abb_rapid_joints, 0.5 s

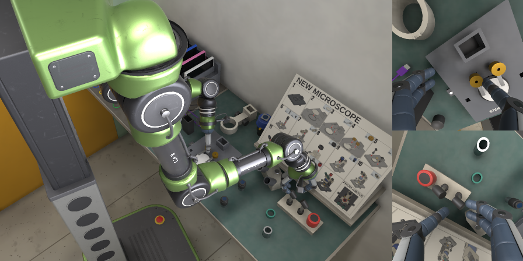R joints -2 4 81 -30 -56 -130, 539 -250 845, 0 0 -100, -79 61 0, 30, tips 0 -24 146, 12 23 147, -12 23 146. L joints -6 -2 75 36 -87 66, 397 125 771, 2 3 -100, -40 -91 -3, 86, tips 0 54 145, 12 -50 147, -12 -50 147. Torso joints 764. Base. Camera -59 -692 1991, 28 56 -78, 89 -45 0
T_ROB_R: MoveAbsJ [-2.0,3.8,81.4,-29.7,-56.0,-130.1], vmax, fine, tool0;
T_ROB_R: g_MoveTo 30.2;
T_ROB_R: Set_thumb [0.0,-24.3,145.5];
T_ROB_R: Set_index [11.5,23.3,146.9];
T_ROB_R: Set_middle [-11.5,22.8,146.2];
T_ROB_L: MoveAbsJ [-6.4,-1.9,75.4,36.1,-87.2,66.1], vmax, fine, tool0;
T_ROB_L: g_MoveTo 86.3;
T_ROB_L: Set_thumb [0.0,53.6,144.8];
T_ROB_L: Set_index [11.5,-49.6,146.6];
T_ROB_L: Set_middle [-11.5,-50.1,146.6];
Set_torso [764.4];
Set_base [0.0,0.0,0.0];

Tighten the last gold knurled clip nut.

T_ROB_R: MoveAbsJ [-2.0,4.0,81.2,-29.8,-55.9,-130.0], vmax, fine, tool0;
T_ROB_R: g_MoveTo 29.9;
T_ROB_R: Set_thumb [0.0,-24.0,145.6];
T_ROB_R: Set_index [11.5,24.0,146.9];
T_ROB_R: Set_middle [-11.5,23.1,146.3];
T_ROB_L: MoveAbsJ [-2.0,-2.2,75.7,34.8,-89.6,62.7], vmax, fine, tool0;
T_ROB_L: g_MoveTo 72.7;
T_ROB_L: Set_thumb [0.0,47.6,146.2];
T_ROB_L: Set_index [11.5,-49.8,146.2];
T_ROB_L: Set_middle [-11.5,-50.2,146.2];
